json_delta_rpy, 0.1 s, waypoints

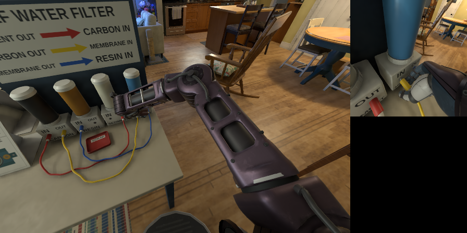R 603 68 49, 31 37 -87, 55 -82 -15, 26, tips 14 20 105, 15 61 106, 4 57 104, -8 32 52, -18 32 47. Base. Camera 130 -19 495, 67 -16 -72, -23 -97 0

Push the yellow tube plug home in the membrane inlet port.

{"arm": {"position": {"x": -10.0, "y": -5.2, "z": -1.4}, "rotation": {"roll": -6.4, "pitch": -3.5, "yaw": 0.3}, "grip": 0.28, "thumb": {"thumb_x": -1.5, "thumb_y": 0.8, "thumb_z": 0.2}, "index": {"index_x": 3.9, "index_y": -3.9, "index_z": -0.3}, "middle": {"middle_x": 0.7, "middle_y": -1.1, "middle_z": 1.3}, "ring": {"ring_x": -0.1, "ring_y": 0.2, "ring_z": 1.3}, "little": {"little_x": 0.2, "little_y": 0.0, "little_z": 1.3}}, "base": {"forward": 0.2, "left": -1.0, "turn_left": 0.0}}
